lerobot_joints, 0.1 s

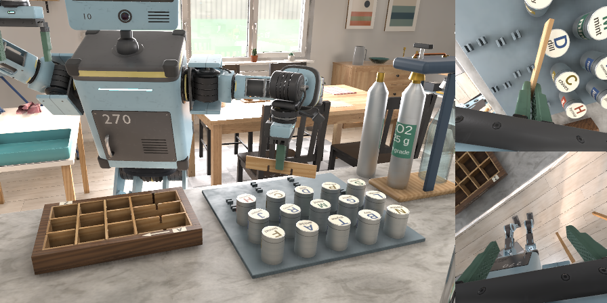R joints 155 42 -81 104 -47 115 -105, 345 -198 390, 0 0 -100, 0 -100 0, 110. L joints 106 83 -70 109 95 -103 -79, 402 471 128, -2 -2 -100, 96 -27 -2, 4. Torso joints 434. Base. Camera 1319 356 505, -94 -2 -35, -3 100 1
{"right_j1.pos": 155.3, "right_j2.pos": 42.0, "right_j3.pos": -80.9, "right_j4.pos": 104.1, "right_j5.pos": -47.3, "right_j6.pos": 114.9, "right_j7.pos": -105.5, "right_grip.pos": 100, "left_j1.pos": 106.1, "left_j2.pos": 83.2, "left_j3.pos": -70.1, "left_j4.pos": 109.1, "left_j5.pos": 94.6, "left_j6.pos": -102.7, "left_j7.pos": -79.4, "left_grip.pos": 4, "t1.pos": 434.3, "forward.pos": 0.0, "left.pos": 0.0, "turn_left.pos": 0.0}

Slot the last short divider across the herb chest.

{"right_j1.pos": 155.5, "right_j2.pos": 41.9, "right_j3.pos": -80.8, "right_j4.pos": 103.9, "right_j5.pos": -47.2, "right_j6.pos": 115.1, "right_j7.pos": -105.5, "right_grip.pos": 100, "left_j1.pos": 109.9, "left_j2.pos": 76.3, "left_j3.pos": -73.8, "left_j4.pos": 110.1, "left_j5.pos": 95.5, "left_j6.pos": -102.9, "left_j7.pos": -79.8, "left_grip.pos": 0, "t1.pos": 433.2, "forward.pos": 0.0, "left.pos": 0.0, "turn_left.pos": 0.0}
